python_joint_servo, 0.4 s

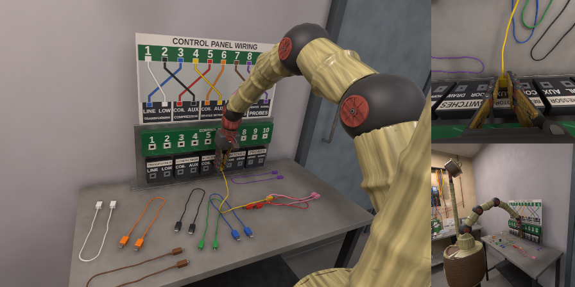R joints -3 40 20 71 2 37 -6, 789 46 89, 21 3 -98, -13 99 0, 18. Torso joints 263. Base. Camera -115 371 612, 87 -28 -40, -27 -96 8
arm.servo_j([-0.051, 0.700, 0.353, 1.231, 0.034, 0.644, -0.105])
arm.gripper.move(0.018)
torso.move(0.263)
base.move(0.000, 0.000, 0.000)

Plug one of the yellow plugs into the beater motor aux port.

arm.servo_j([-0.052, 0.706, 0.351, 1.223, 0.034, 0.643, -0.105])
arm.gripper.move(0.000)
